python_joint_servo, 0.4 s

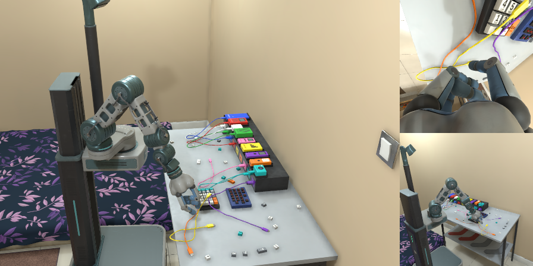R joints 114 -85 31 124 -1 -7 -2, 394 -368 69, 47 -24 -85, 76 -39 53, 0, tips 0 21 128, 20 0 158, 0 -19 95, -20 0 158. Torso joints 580. Base. Camera 322 -1707 1115, 6 89 -46, 100 -6 2
arm.servo_j([1.991, -1.482, 0.545, 2.165, -0.020, -0.121, -0.033])
arm.gripper.move(0.000)
arm.move_thumb(0.000, 0.021, 0.128)
arm.move_index(0.020, 0.000, 0.158)
arm.move_middle(0.000, -0.019, 0.095)
arm.move_ring(-0.020, 0.000, 0.158)
torso.move(0.580)
base.move(0.000, 0.000, 0.000)

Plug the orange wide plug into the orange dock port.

arm.servo_j([1.950, -1.388, 0.626, 2.012, 0.176, -0.024, 0.277])
arm.move_thumb(0.000, 0.027, 0.122)
arm.move_middle(0.000, -0.023, 0.098)
torso.move(0.581)
